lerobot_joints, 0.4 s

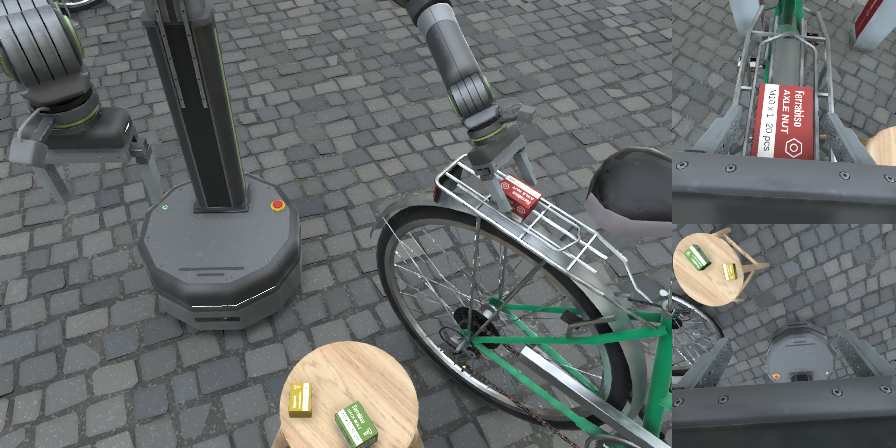R joints 71 -17 49 3 -115 31, 621 70 1032, 0 0 -100, 0 -100 0, 110. L joints -11 57 75 27 -37 50, 405 722 797, 48 48 -74, 71 -71 0, 85. Torso joints 745. Camera 1095 355 1508, -66 1 -75, 3 100 0
{"right_j1.pos": 71.3, "right_j2.pos": -17.4, "right_j3.pos": 48.6, "right_j4.pos": 3.0, "right_j5.pos": -115.2, "right_j6.pos": 31.3, "right_grip.pos": 100, "left_j1.pos": -11.3, "left_j2.pos": 56.8, "left_j3.pos": 75.2, "left_j4.pos": 27.0, "left_j5.pos": -37.3, "left_j6.pos": 50.0, "left_grip.pos": 78, "t1.pos": 745.3}

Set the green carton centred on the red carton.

{"right_j1.pos": 71.4, "right_j2.pos": -17.4, "right_j3.pos": 48.4, "right_j4.pos": 3.1, "right_j5.pos": -115.1, "right_j6.pos": 31.3, "right_grip.pos": 100, "left_j1.pos": -18.1, "left_j2.pos": 64.2, "left_j3.pos": 91.6, "left_j4.pos": 25.1, "left_j5.pos": -46.1, "left_j6.pos": 63.1, "left_grip.pos": 78, "t1.pos": 745.2}
